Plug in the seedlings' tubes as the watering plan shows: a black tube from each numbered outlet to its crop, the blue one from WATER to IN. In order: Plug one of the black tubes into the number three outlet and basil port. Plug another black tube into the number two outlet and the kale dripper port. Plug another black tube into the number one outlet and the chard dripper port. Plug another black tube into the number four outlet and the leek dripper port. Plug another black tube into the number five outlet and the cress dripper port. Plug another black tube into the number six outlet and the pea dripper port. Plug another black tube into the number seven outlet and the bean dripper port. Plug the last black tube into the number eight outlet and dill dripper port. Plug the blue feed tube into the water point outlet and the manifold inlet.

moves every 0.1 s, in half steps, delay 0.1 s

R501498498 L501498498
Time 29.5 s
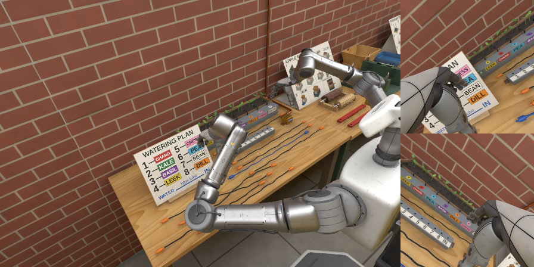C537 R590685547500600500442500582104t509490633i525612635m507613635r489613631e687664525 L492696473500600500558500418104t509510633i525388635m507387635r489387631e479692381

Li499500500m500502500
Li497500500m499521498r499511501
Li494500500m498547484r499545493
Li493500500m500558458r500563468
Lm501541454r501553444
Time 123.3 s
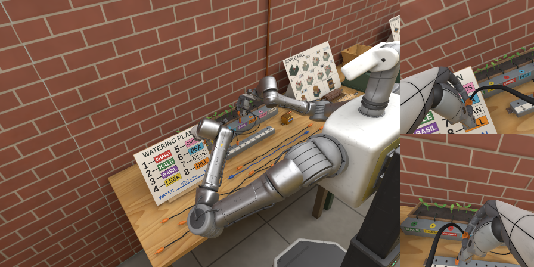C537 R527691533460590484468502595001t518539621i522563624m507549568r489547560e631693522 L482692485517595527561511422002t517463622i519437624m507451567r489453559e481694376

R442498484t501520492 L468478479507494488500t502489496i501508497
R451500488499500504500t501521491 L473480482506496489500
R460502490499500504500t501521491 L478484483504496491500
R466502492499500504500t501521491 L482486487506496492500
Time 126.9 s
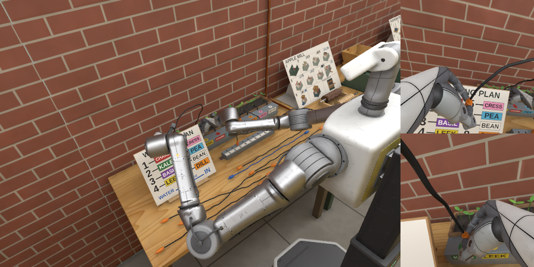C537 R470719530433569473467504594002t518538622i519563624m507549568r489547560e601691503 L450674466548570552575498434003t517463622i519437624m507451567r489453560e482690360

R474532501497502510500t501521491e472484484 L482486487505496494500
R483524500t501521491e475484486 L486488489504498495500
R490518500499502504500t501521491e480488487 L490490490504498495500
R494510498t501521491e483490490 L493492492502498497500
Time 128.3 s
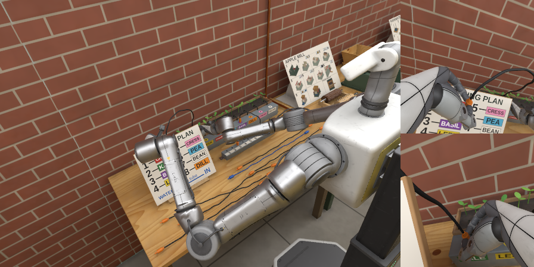C537 R464727530429565472467505594002t518538622i519563624m507549568r489547560e596687501 L445671463551565557577496436003t517463622i519437624m507451567r489453560e481689359

R502506501496504499500t500509497e486488495
R502506501t500509497e488490493
R503506500t500509497e489492494
R506504499t500509497e491492496
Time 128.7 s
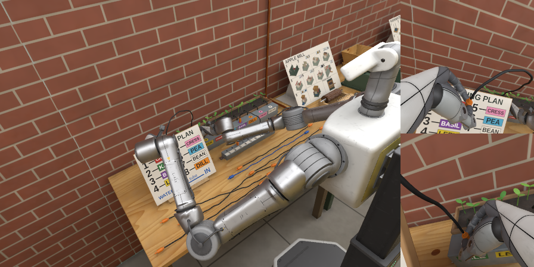C537 R464729530429564472470508595002t518538622i519563624m507549568r489547560e594685501 L445671463551565557577496436003t517463622i519437624m507451567r489453560e481689359

R506504499t500509497e491492496
R506502499t500509497e492492497
R504502498t500509497e491492496
Rt500509497
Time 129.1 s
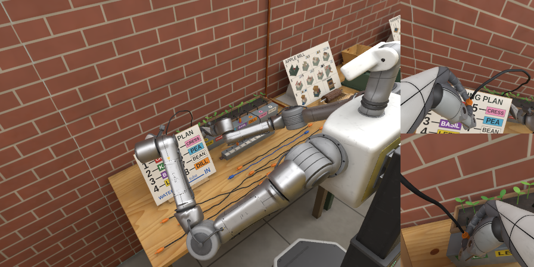C537 R464730530429564472470508595002t518538622i519563624m507549568r489547560e594684502 L445671463551565557577496436003t517463622i519437624m507451567r489453560e481689359

Rt500509497
Rt500512496i502488494
Rt500514495i503486492
R504502498t501517493i504483490
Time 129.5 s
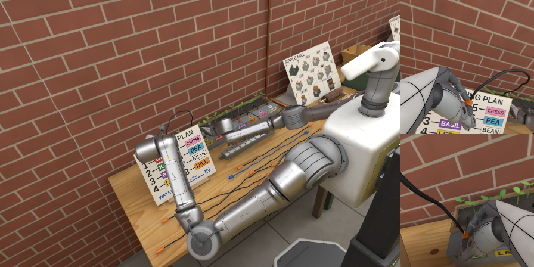C537 R464730530429564472470508595002t518538621i519563624m507549568r489547560e594683502 L445671463551565557577496436003t517463622i519437624m507451567r489453560e481689359

R504508498t501519493i504481489
R504512498t501521491i504479487e488496489
R504514498t501521491e487494490
R504516498t501521491i504479487e488496489
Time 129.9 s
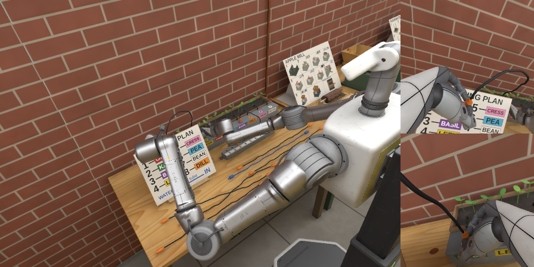C537 R464731530429564472469508595002t518538621i519563623m507549568r489547560e594683501 L445671463551565557577496436003t517463622i519437624m507451567r489453560e481689359

R503518500t501521492e487498488
R503520500t501521492i502480488e486500485
R503522500t501521492e488502483
R503520500t502521492e489502484
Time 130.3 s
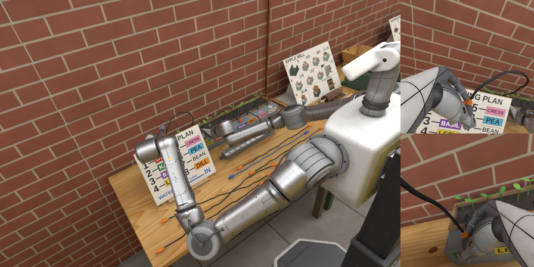C537 R464733530429565472469507595002t518538621i520562623m507549568r489547560e592682501 L445670463551565557577496436003t517463622i519437624m507451567r489453560e481689359

R504518498497502500500t502522492e492506484
Rt502521492e493510482
Rt502521492
Rt502521492 Lt502489495i501507497
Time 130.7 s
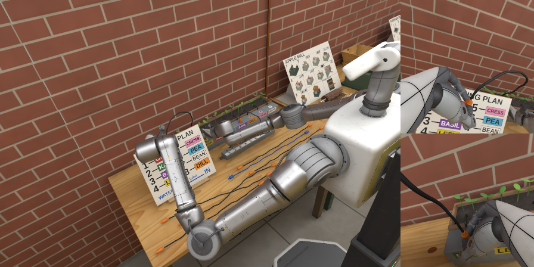C537 R464733530429565473470507595002t518538621i520563623m507549568r489547560e592681501 L445671463551565557577496436003t517463622i519437624m507451567r489453560e481689359

Rt502521492
Rt502521492
R503512500t502521492
R504502498t502521492e500500503
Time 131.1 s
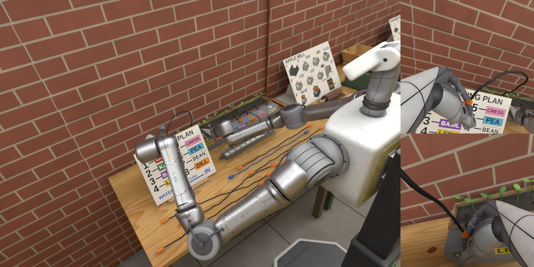C537 R464733530429565473470507595002t518538621i520563623m507549568r489547560e592681501 L445671463551565557577496436002t518462621i519437624m507451567r489453560e481689359

R504496498t501511497i501489495e502496507
Rt500500499i500499500
Rt500499500i500501500
hold
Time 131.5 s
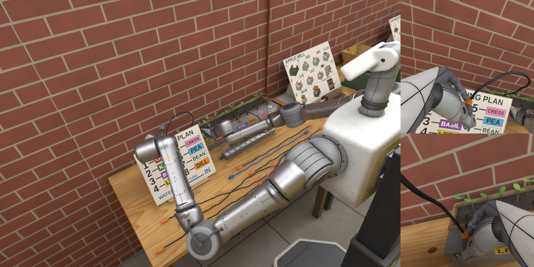C537 R464733530429565472470508595003t517536621i519563624m507549568r489547560e593680503 L445671463551565557577496436002t518462621i519437624m507451567r489453560e481689359

Rt500499500i500501500
R504498498i500501500
Rt499496500i500504500
Ri500505500
Ri500503500r500500499
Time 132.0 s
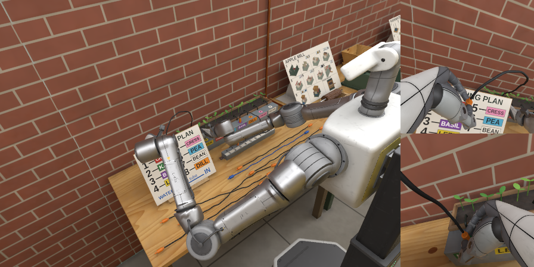C537 R464733530429565472470508595008t517534621i520567624m507549568r489547560e593681503 L445671463551565557577496436002t518462621i519437624m507451567r489453560e481689359

Rt500500499
R506498499t500501500 L507500500
R507496500 L510502503498500499500
R513492502 L518506506496500499500
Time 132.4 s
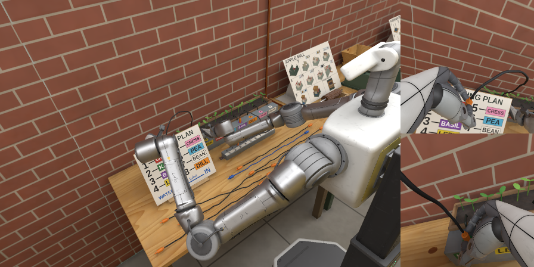C537 R464733530429565472470508595010t517533621i520569624m507549568r489547559e594681503 L445671463551565557577496436002t518462621i519437624m507451567r489453560e481690359

R516490505 L526508509
R521486506t500499500i499501500m500499505r500498505 L534514515494500501500
R528480506m500498508r500497507 L541520518492500501500
R535472506t500498501m500498508r500498508 L549522522492500501500
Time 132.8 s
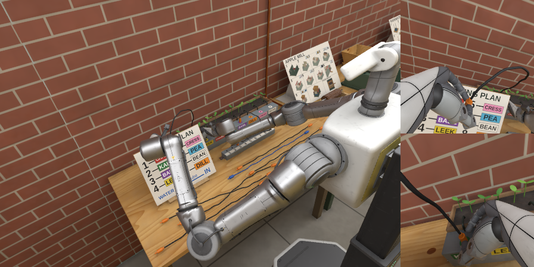C537 R467731532429564472470508595010t517533621i519569624m507548570r489546562e599680509 L451674466551567554577493436002t518462621i519437624m507451567r489453560e482691360

R538464506500498497500i499501500m500500506r500499506 L556528525490502500500
R543456502501498496500m500500504r500499505e534466551 L563532530488502499500
R547446500502498494500m500500503 L570536533487500500500
R550438497504498491500 L574538535487500500500t502488495i502511495
